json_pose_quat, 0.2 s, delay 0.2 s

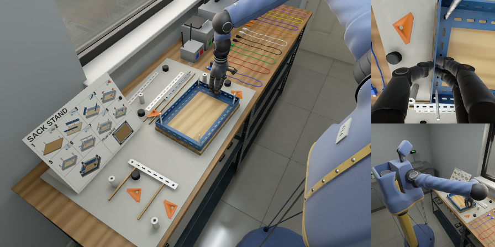R 579 -536 64, 0 0 -100, 25 97 0, 0, tips 0 -8 176, 15 10 178, -15 10 178. Base. Camera 369 443 987, 24 -59 -77, -94 -35 -2
{"arm": {"position": [0.579, -0.536, 0.064], "rotation": [0.001, -0.124, -0.992, 0.002], "gripper": 0.000, "thumb": [0.000, -0.008, 0.176], "index": [0.015, 0.010, 0.178], "middle": [-0.015, 0.010, 0.178]}, "base": [0.000, 0.000, 0.000]}

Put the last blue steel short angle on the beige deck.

{"arm": {"position": [0.578, -0.539, 0.062], "rotation": [-0.001, -0.124, -0.992, 0.001], "thumb": [0.000, 0.020, 0.160], "index": [0.015, -0.012, 0.166], "middle": [-0.015, -0.015, 0.165]}}
